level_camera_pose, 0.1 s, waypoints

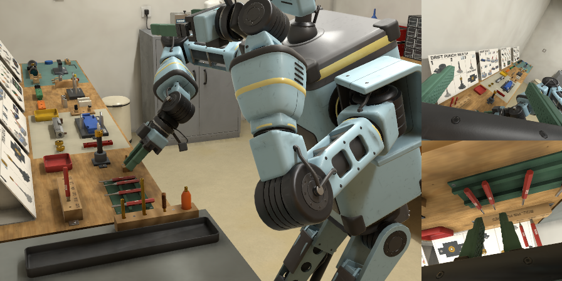R -224 547 1329, -66 72 -24, 33 -1 -94, 24. L -65 123 1046, -77 7 64, 63 -15 76, 110. Base. Camera 618, 0 34 94, 100 0 0
R444637582434572476533499406024 L484531512423507564563485576110 B500500500

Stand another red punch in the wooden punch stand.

R444637582435572476535500406024 L484531511423507564562485577110
